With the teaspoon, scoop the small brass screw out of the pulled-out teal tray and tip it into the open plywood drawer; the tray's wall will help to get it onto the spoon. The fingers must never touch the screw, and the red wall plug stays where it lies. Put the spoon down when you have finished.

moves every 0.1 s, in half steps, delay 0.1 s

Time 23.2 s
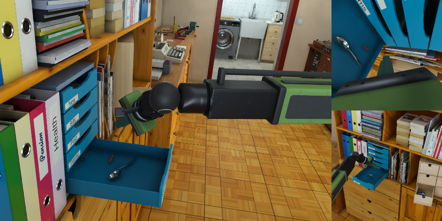C523 R471604453451561563447422534000e528563415

R499510502495498497530
R499524502487496494500
R499550502473490487500
R500572500461486479500
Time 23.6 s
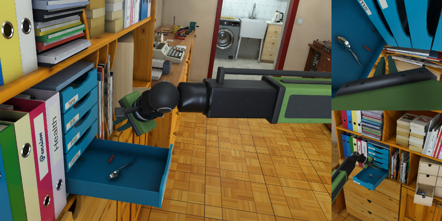C523 R471607453452566558444426538026e528563418

R503588495448482473500
R509590487439478469500
R513582477432474469500
R518566469426472470500
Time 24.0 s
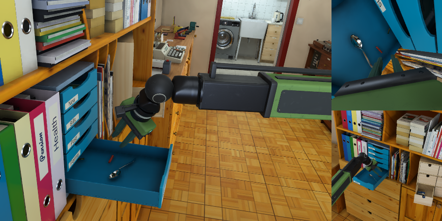C523 R472621452460587530429450550030e524563433

R520544463425470472500
R524522461426470475500
R525502462431472478500
R525486466437476482500
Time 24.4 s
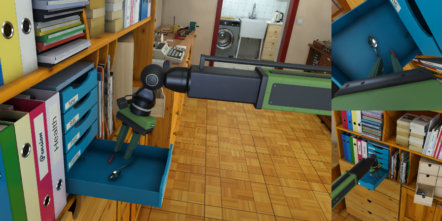C523 R476627446472595487416482551030e519563452

R519480474451482487500
R514482483465486491500
R507488490479492496500
hold
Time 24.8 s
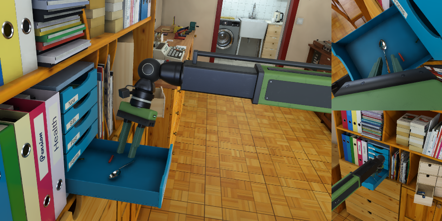C523 R478624443480591464411498546030e516563463

hold
hold
hold
R503500499501498498500
R504500498
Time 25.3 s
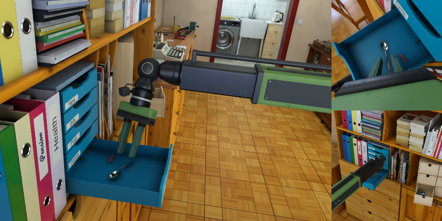C523 R478624442481590462411500545030e516563463

hold
R502498497500498500500
hold
hold
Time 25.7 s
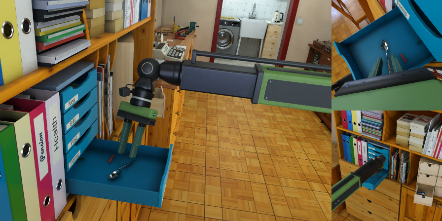C523 R479624442481591462410500544030e516563463

hold
R500502500
R499510502e499510502
R499526502e499526502
R500544500e498542499
R500554500e500554500
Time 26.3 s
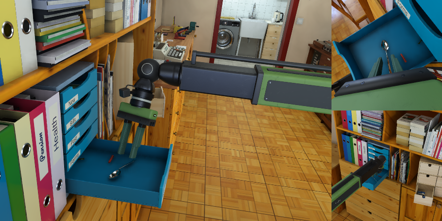C523 R479626442481591462410500544030e516566463

R500550500e500550500
R500534500e500534500
hold
hold
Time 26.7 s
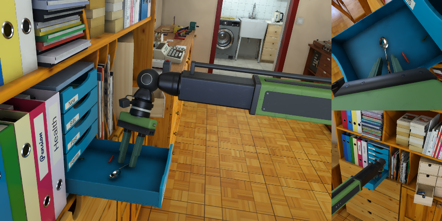C523 R479633442481591462410500544030e516572463

hold
R500500500500500500497
hold
hold
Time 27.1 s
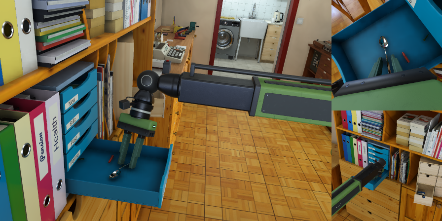C523 R479633442481591462410500544027e516573463

R500500500500500500497
hold
R500500500500500500497
hold
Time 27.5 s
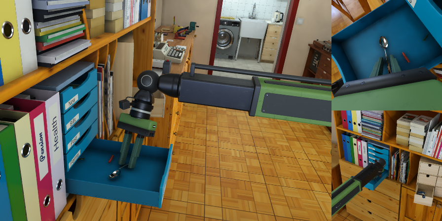C523 R479633442481591462410500544021e516573463

R498500499500500500497
hold
R500500500500500500497
hold
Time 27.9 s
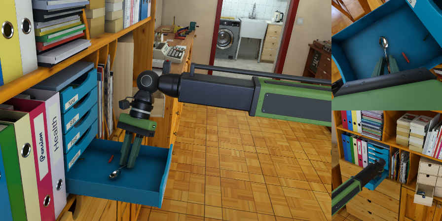C523 R479633442481591462410500544015e516573463

R500500500500500500497
hold
R500500500500500500497
hold
